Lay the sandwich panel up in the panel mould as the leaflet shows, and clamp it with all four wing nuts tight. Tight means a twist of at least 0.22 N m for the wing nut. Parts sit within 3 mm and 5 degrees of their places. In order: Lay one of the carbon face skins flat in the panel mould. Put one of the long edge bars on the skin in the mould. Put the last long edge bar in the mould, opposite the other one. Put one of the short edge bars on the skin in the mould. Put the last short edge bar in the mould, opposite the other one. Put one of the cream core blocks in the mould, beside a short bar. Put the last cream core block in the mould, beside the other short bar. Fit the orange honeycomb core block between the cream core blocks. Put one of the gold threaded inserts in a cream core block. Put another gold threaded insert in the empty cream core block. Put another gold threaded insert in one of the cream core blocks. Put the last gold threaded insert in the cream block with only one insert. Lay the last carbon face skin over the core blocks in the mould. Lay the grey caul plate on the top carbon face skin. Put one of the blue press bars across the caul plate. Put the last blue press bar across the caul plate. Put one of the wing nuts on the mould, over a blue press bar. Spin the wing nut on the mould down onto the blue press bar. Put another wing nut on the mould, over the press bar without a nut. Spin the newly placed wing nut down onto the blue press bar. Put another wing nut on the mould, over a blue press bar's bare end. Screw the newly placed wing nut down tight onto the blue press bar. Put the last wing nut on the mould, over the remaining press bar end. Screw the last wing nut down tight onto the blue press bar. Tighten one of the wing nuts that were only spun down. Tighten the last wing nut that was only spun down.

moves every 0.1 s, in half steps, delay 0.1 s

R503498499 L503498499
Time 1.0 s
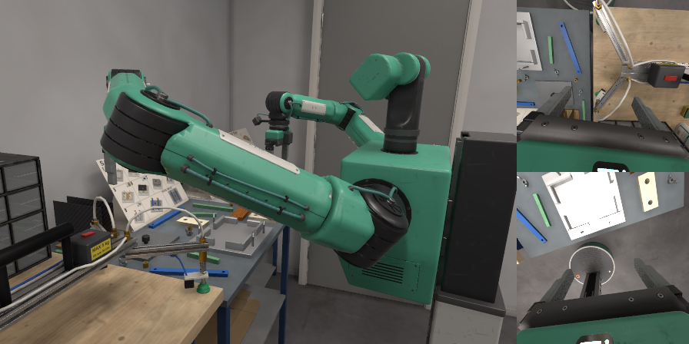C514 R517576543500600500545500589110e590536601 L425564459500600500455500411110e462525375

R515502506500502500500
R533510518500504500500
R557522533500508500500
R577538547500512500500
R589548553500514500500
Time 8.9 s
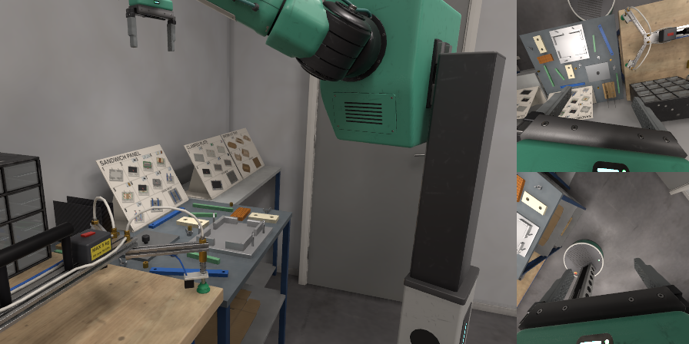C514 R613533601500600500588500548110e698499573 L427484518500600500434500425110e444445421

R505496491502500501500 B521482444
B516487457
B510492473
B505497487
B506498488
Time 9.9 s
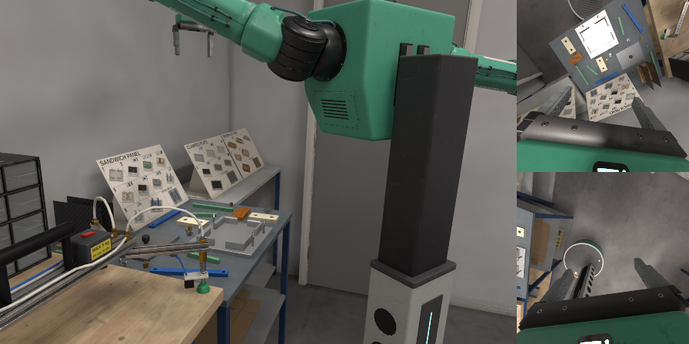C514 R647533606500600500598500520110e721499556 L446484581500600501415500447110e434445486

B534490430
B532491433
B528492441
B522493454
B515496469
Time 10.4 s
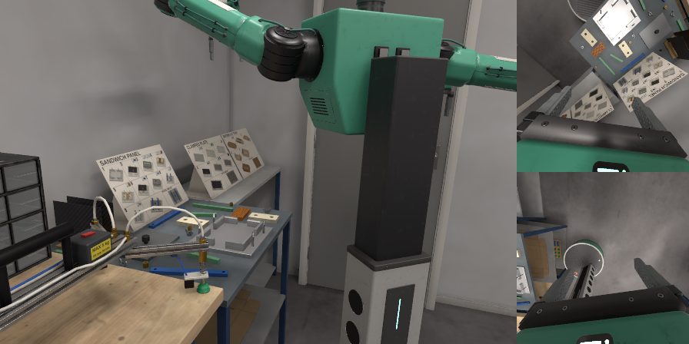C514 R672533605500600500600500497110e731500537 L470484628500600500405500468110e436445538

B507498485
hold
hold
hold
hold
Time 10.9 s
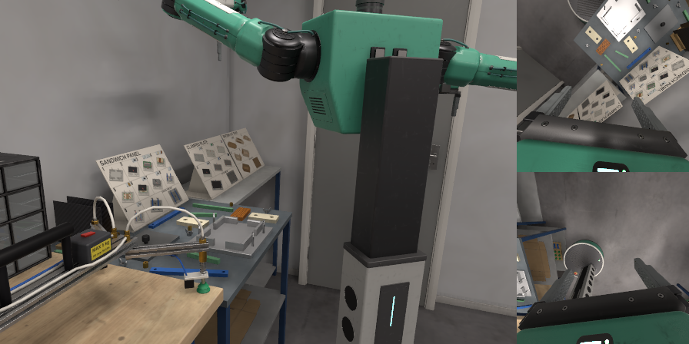C514 R676533603500600500600500493110e733500532 L475483634500600501404500472110e438445550

hold
hold
R499498497
hold
hold
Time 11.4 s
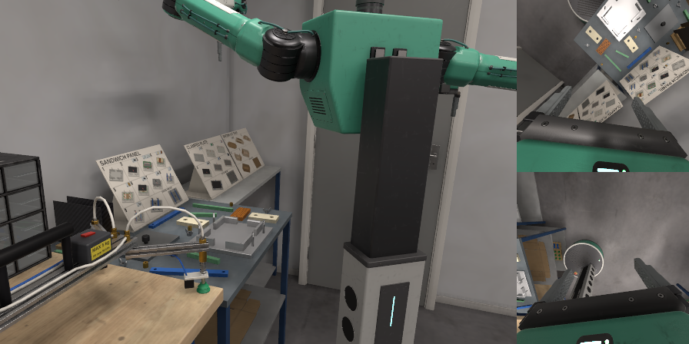C514 R676533604500600500600500493110e733500532 L475484635500600500404500472110e438445550

hold
L484508484500496500497
L466522470500492500492
L445540454500488500500
L432554440500484500494
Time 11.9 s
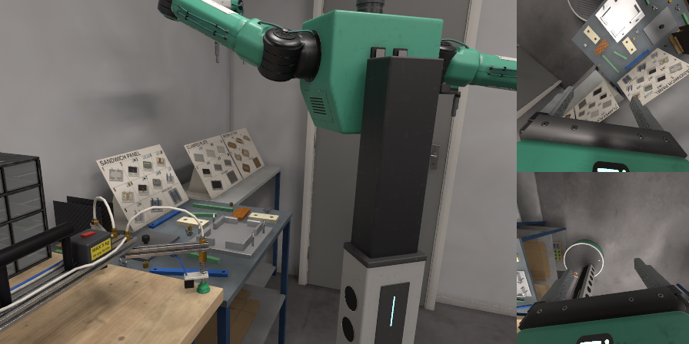C514 R676533604500600500600500493110e733500532 L471487631500600501405500468102e435446547

L425560434500482500500e452538430
L426560432501484498494e455538428
L428562436500484500500e461540431
L430562437498482499495e466542433
L431562439498482499500
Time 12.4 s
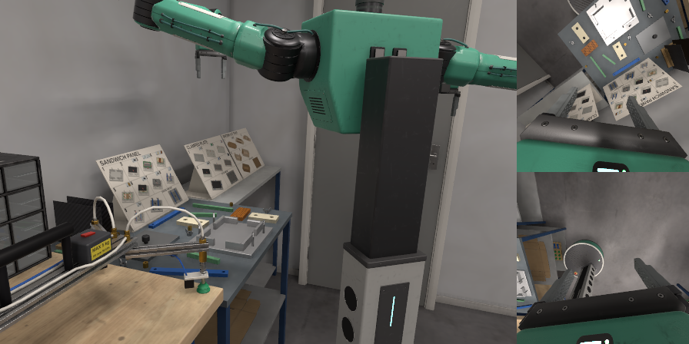C514 R676533603500600500600500493110e733500532 L451503615500600501411500454085e423456529

L430562437500484500494
L430562437500484500500
L428562436500482500495
L428562436500482500500
L430562437500482500494
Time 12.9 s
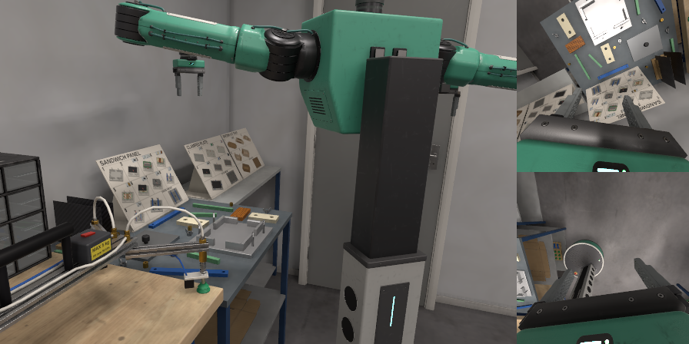C514 R676533604500600500600500493110e733500533 L432520599500600501420501440074e416469510

L431560439499482502500
L431562439499484502494
L430562437500484500500
L430562437500482500495
L430560437500482500500
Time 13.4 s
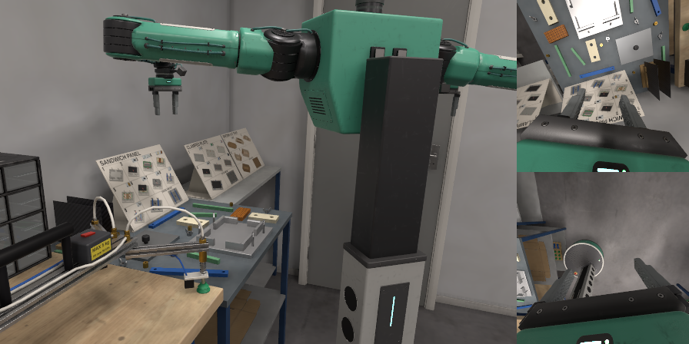C514 R676533604500600500600500493110e733499533 L413537583500600500430501429057e414481492

L430562437500484500494
L429562438499484502500
L431560439499482502495
L431560439502482501500
L430562437502482501494
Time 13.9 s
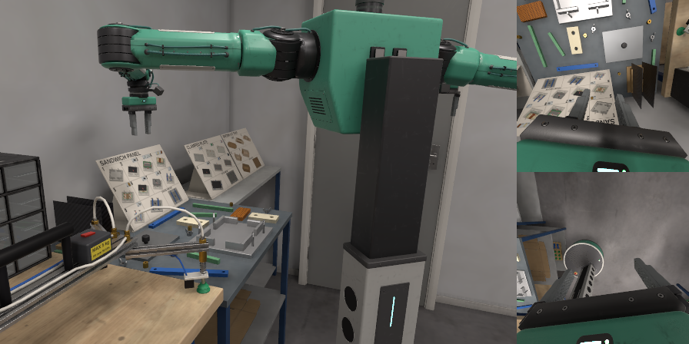C514 R676533604500600500600500493110e733499533 L394554568500600500442500418046e416488479

L430562437499482502500
L430562437499482502495
L431560439500484500500
L431560439500484500494
L430560437499482502500
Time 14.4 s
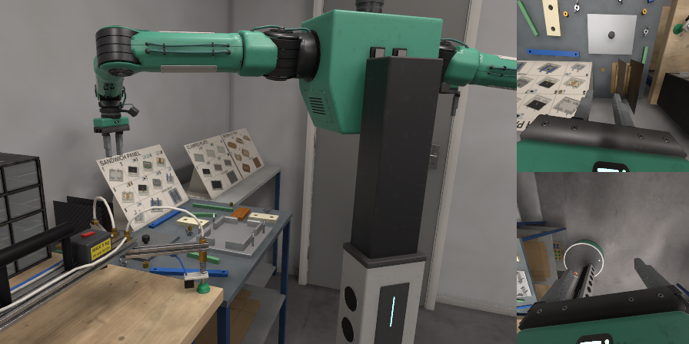C514 R676533603500600500600500493110e733499533 L375571552501600500456500410029e417490473

L433558438501482503497
L444548449501486503500
L458536461499490502500
L478518479500494500500
hold
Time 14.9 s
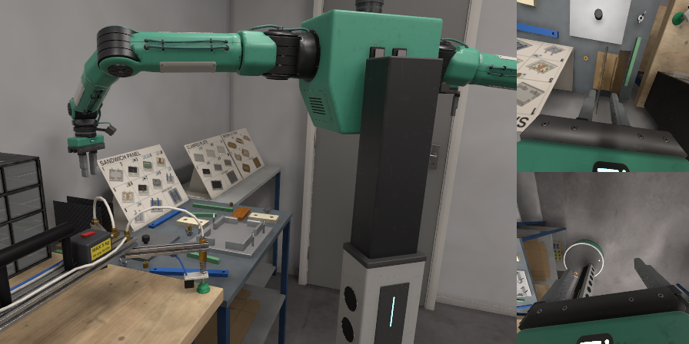C514 R675533603500600500600500493110e733499533 L360584539500600500468500405026e417490476

hold
hold
hold
L501498498
L500512500
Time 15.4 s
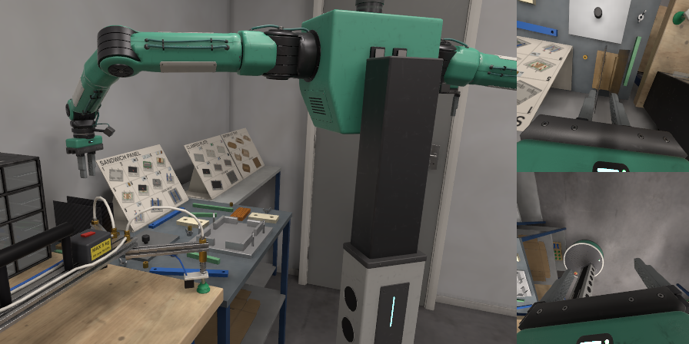C514 R676533603500600500600500493110e733499533 L360584539500600500468500405026e416490477

L495534504
L493556508501500503500
L492572510
L493576508e492524560
L496570503e496528548
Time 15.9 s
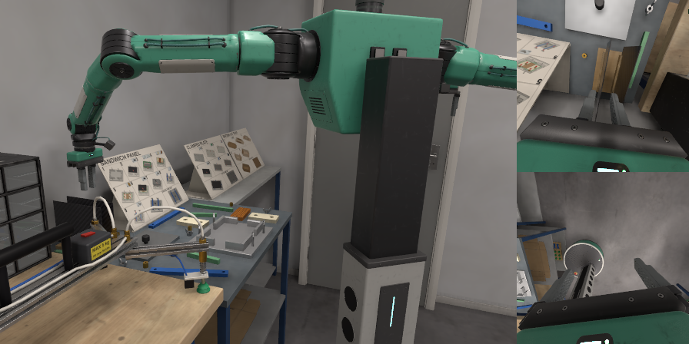C514 R676533604500600500600500493110e733499533 L358598541500600500468500405026e415491485

L499558497e499526536
L502540496e499518527
L502522496e499516515
L503506499
hold
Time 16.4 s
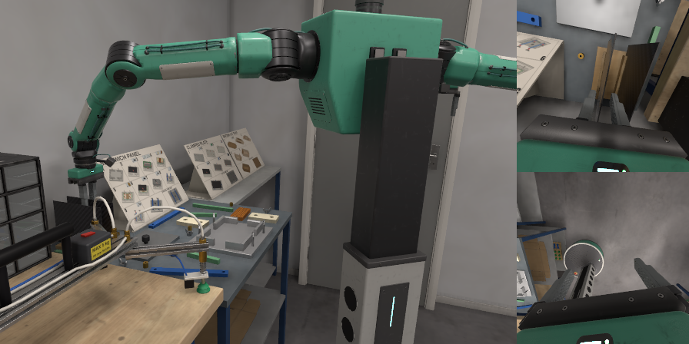C514 R676533603500600500600500493110e733500533 L358610541500600500468500405026e414497494

hold
L501498498500500500474
hold
hold
hold
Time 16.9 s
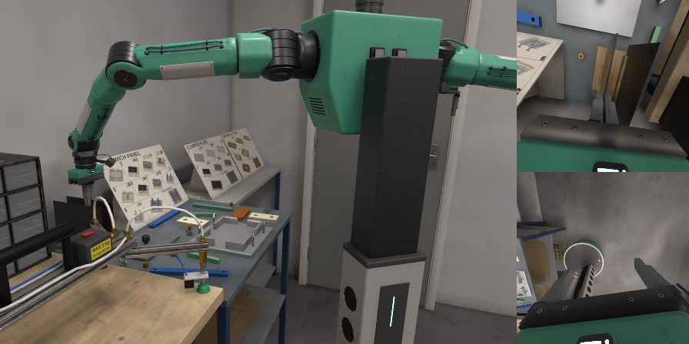C514 R676533604500600500600500493110e733500533 L357610542500600500468500405002e414497495

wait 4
L504494497
hold
hold
hold
L501472498
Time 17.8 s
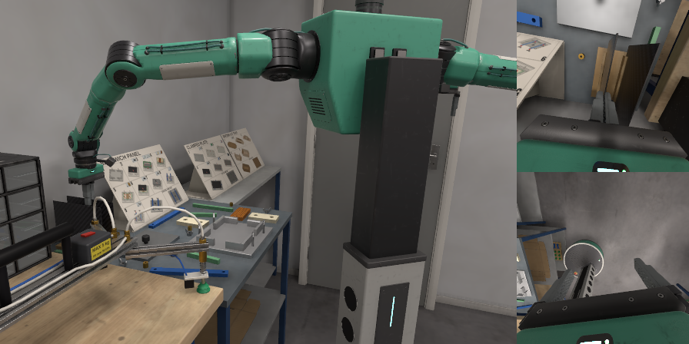C514 R676533603500600500600500493110e733500533 L358610541500600501468500405001e414497494

L505446498500498500500
L522426501499492497500
L545426502497486496500
L574450506496474491500
L600480509495464488500
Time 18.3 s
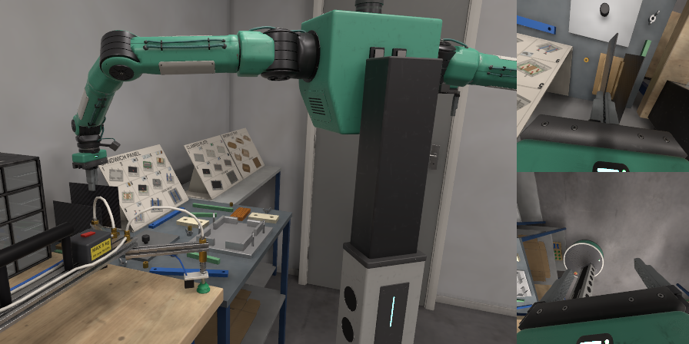C514 R676533603500600500600500493110e733500533 L364595542501600499475500403001e415492484

L612496511493460487500
L614498512493460487500
L615498511491458488500
L615498511491458488500
L613498510489460487500
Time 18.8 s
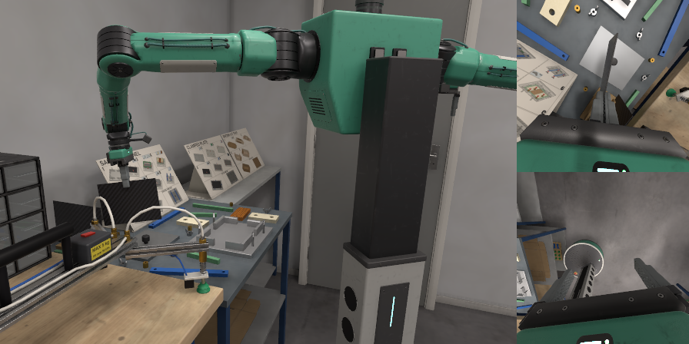C514 R676533604500600500600500493110e733500533 L392594545513599495512494401001e417491475

L613498510489460487500
L615498511488460489500
L613498510488460489500
L612498511485460490500
L613498510483460489500
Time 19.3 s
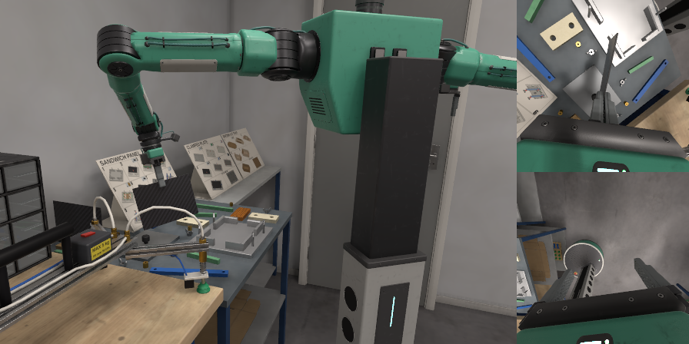C514 R676533604500600500600500493110e733500533 L422594548525597492545481413001e417490475

L612496511483460489500
L611496510482462490500
L611496510482462490500
L612498509481462492500e491504541
Re500498500 L613498510480462491500e488504551
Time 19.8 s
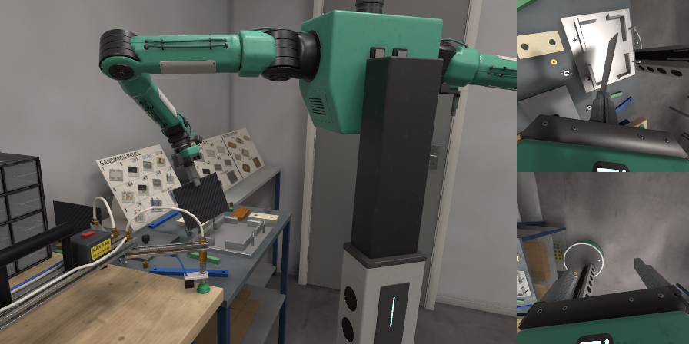C514 R676533604500600500600500493110e733500533 L451594551536592487570464438001e416492481

L611500510480464491500
L604516509479466493500
L592532507481470494500
L562544504489478496500
L530546500495488497500
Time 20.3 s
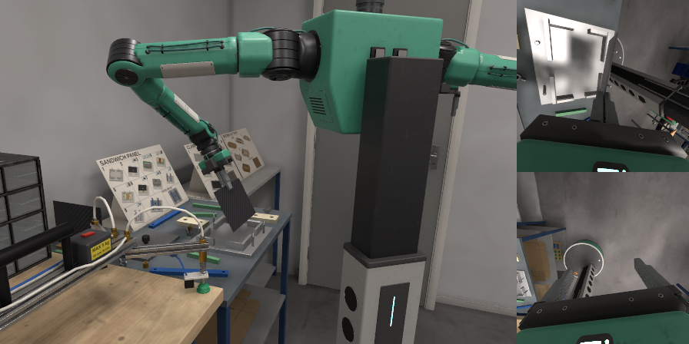C514 R676533604500600500600500493110e733499533 L478599554546587484582451469001e414496496

L508530498
L502510496
hold
hold
hold
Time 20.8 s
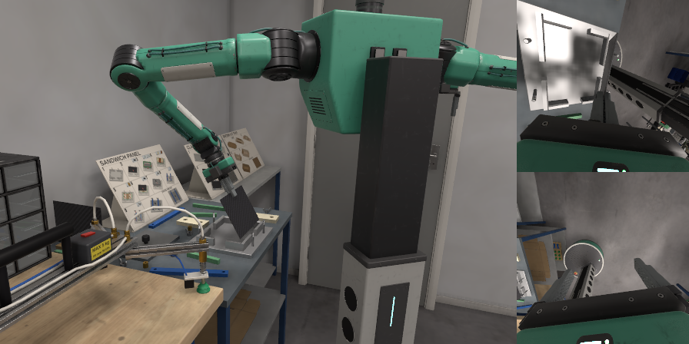C514 R676533603500600500600500493110e733499533 L480604554547587484582450472001e414499502

hold
L498500499
hold
L498500499
hold
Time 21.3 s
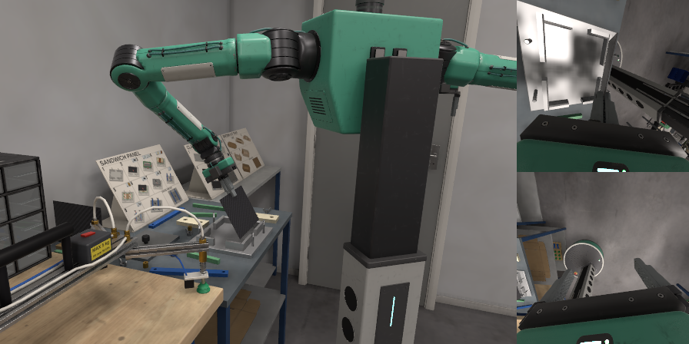C514 R676533604500600500600500493110e733499533 L480605554547587484582450472001e414499502

hold
hold
L501512503
L502526508
L503532506
L502530501e503512527
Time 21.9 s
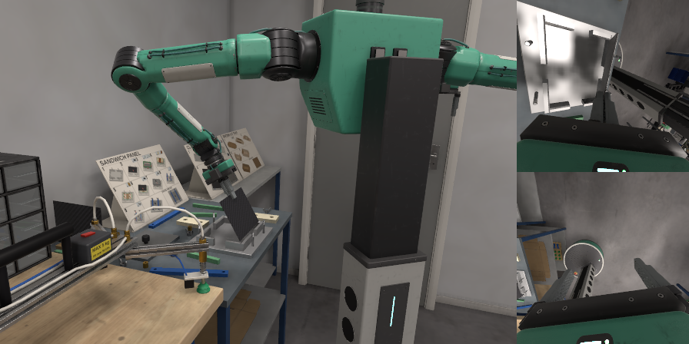C514 R676533603500600500600500493110e733499533 L480608555547587484582450472001e414500505

L504524497
L505516496502500501500
hold
hold
L500498500
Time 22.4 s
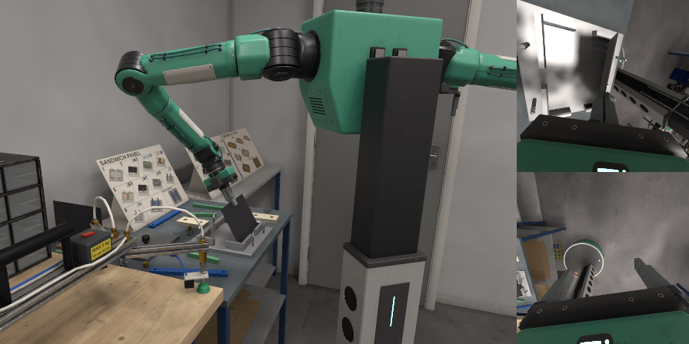C514 R676533604500600500600500493110e733499533 L481613555547587484582450472001e415502508

hold
hold
hold
L501498498500500500539
hold
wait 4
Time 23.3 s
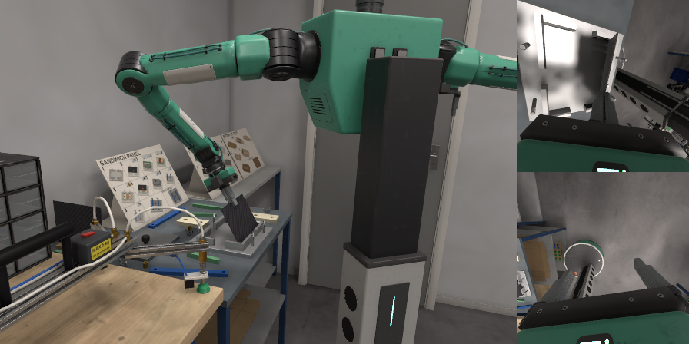C514 R676533604500600500600500493110e733499533 L481613555547587484582451472009e415502509

hold
hold
L493506501
L477518504
L467528507
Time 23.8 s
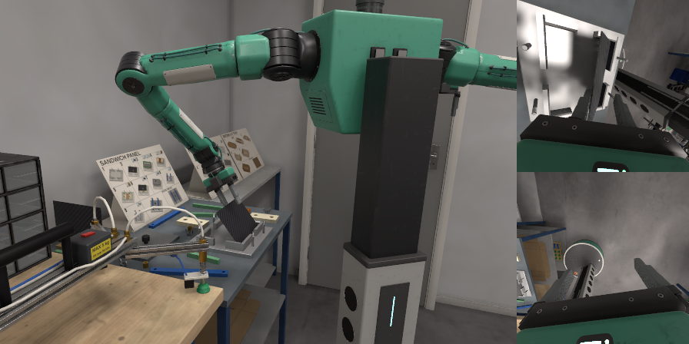C514 R676533604500600500600500493110e733499533 L480614555547587484582451472040e415503509

L463534509
L463538509
L466540509
L471542507
L476542507
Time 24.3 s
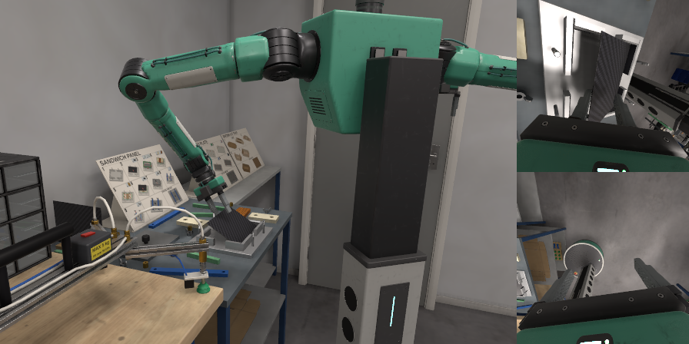C514 R676533604500600500600500493110e733499533 L470625559547587484582450472040e416508513

L482538504
L487532502
L490526501501500503500
L495522502
L496518500e505508516
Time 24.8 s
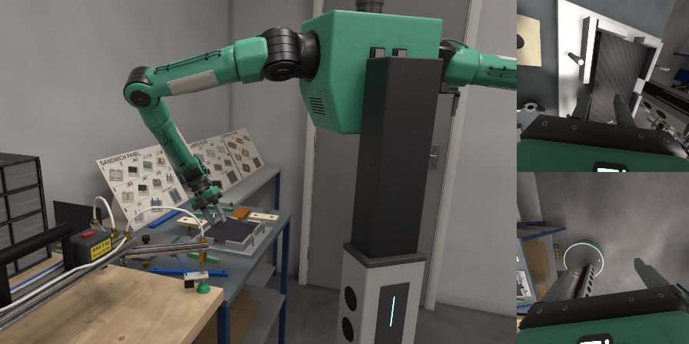C514 R676533604500600500600500493110e733499533 L466634560547587484582451472040e418513516

L496514500
L495510502
L493508501
L491504500
L488502500
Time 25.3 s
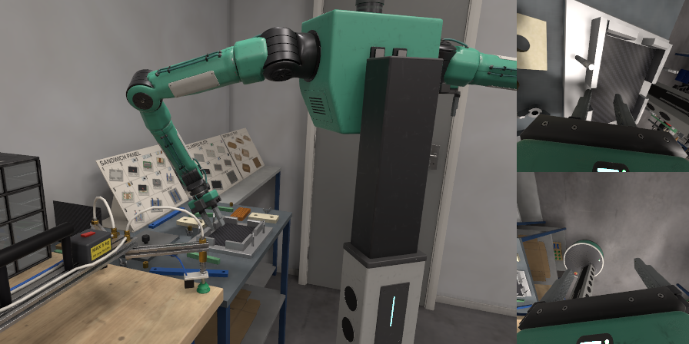C514 R676533604500600500600500493110e733499533 L465637560546587484582451472040e419514518

hold
hold
L498498499
hold
hold
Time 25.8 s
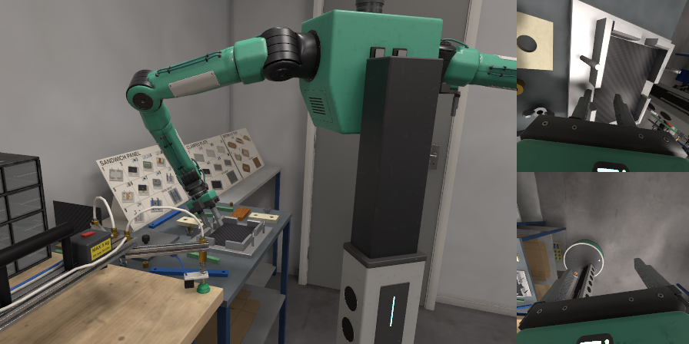C514 R676533604500600500600500493110e733499533 L463637561546587484582451472040e419514518

L501472498
L501440498
L501412498
L499396497
L492388493498496499500
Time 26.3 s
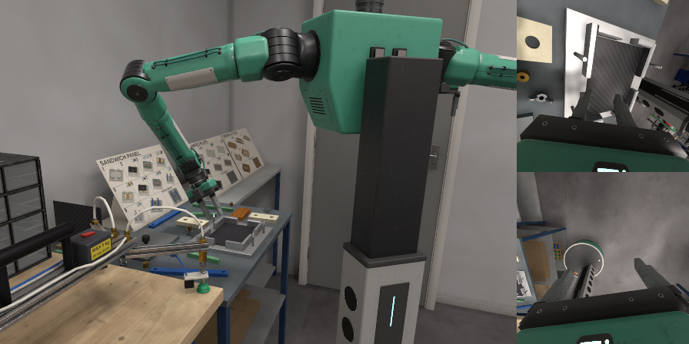C514 R676533604500600500600500493110e733499533 L463624561546587484583451472040e416508513

L481392489496492503500
L454410475493482508500
L429434463491474513500
L410462453489466517500
L401486448488460518500
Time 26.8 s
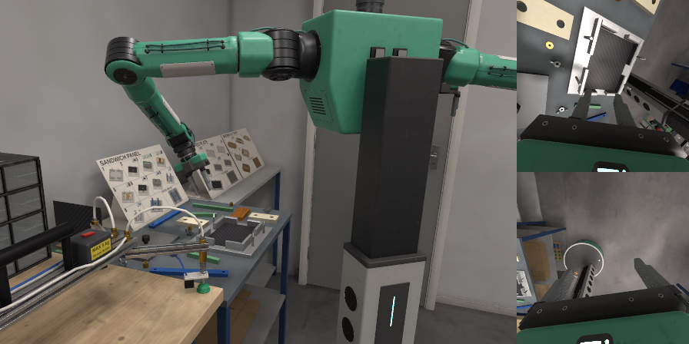C514 R676533604500600500600500493110e733499533 L452601555542590487589457487040e414495492

L397498446489458517500
L396500448489460517500
L396500448490458518500
L397500446492458519500
L397500446493458517500
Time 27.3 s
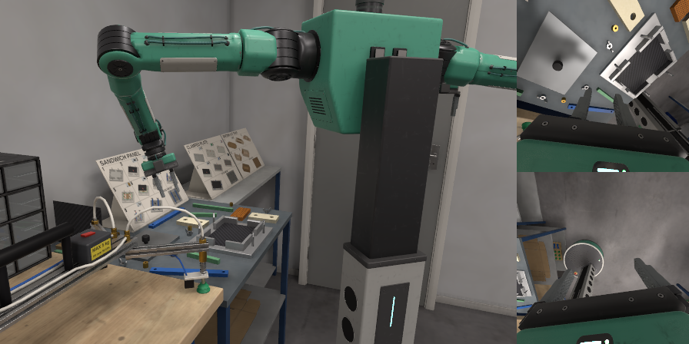C514 R676533604500600500600500493110e733499533 L424600542531595493592472526040e417491475

Re500502500 L397500446493458517500e512498461
L396500448496456516500
L398500449496456516500
L397500446496458516500
L396498448499458515500
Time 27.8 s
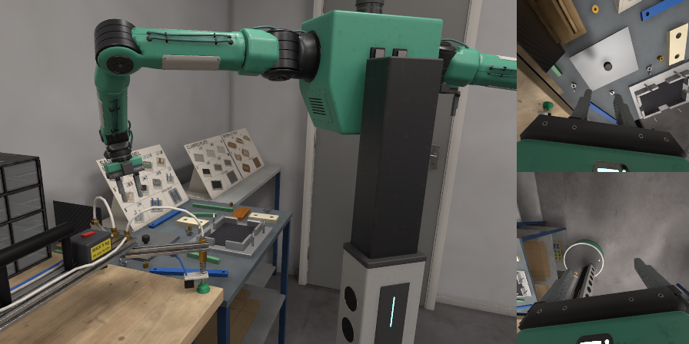C514 R676533603500600500600500493110e733500533 L394600527518598499575487565040e420489465

L397498446500456513500
L399500447501456514500
Re500502500 L399504447501456514500e498508504
L404512450502458513500
L419530460503466511500
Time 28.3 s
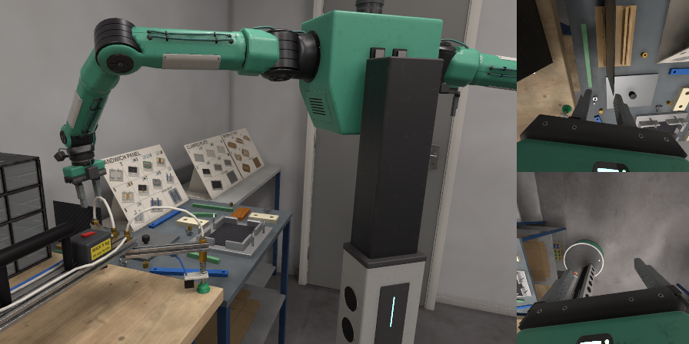C514 R676533603500600500600500493110e733500533 L369601515508600504548493588040e420489464

L438552468501474507500
L463568480500484504500
L482572490500492504500
L497568494
L502556496e496536545
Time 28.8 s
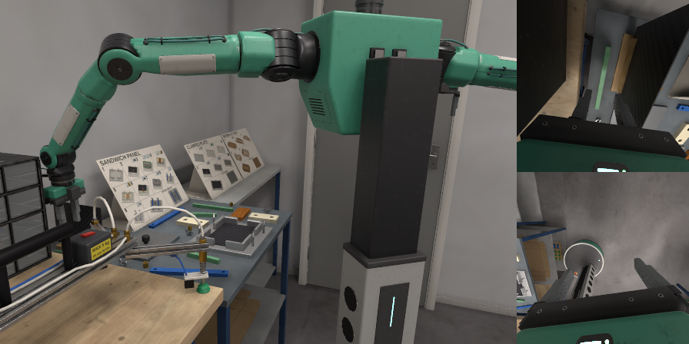C514 R675533604500600500600500493110e733500533 L357617509503600506532493594040e416494480

L505532496e498524524
L505512496e502510505
hold
hold
hold
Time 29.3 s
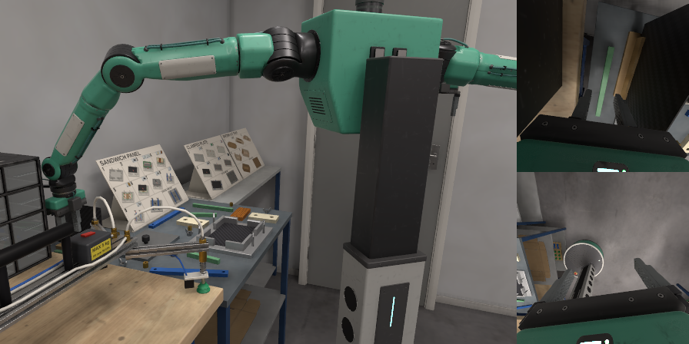C514 R676533603500600500600500493110e733499533 L357623509502600506532493594040e415499486

hold
hold
L501496498
L503496499
L503496499
hold
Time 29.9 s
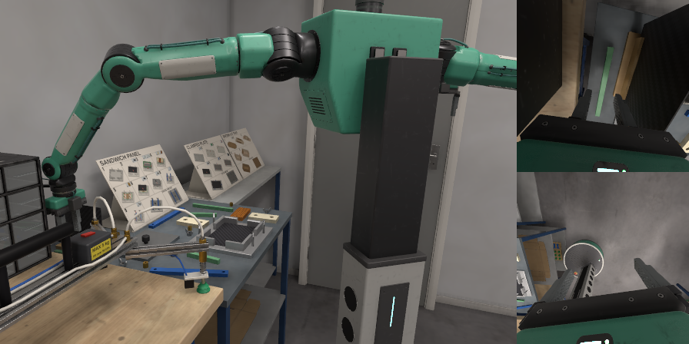C514 R676533603500600500600500493110e733499533 L357623509502600506532493594040e415499485

hold
L506518497
L512538495
L516558495
L515564494
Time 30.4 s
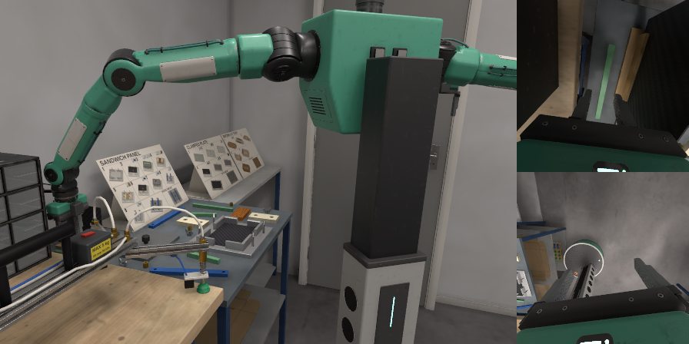C514 R676533603500600500600500493110e733499533 L359628509502600506532493594040e415502488

L512564495
L506556497
L504542497
L502526496
L501510498
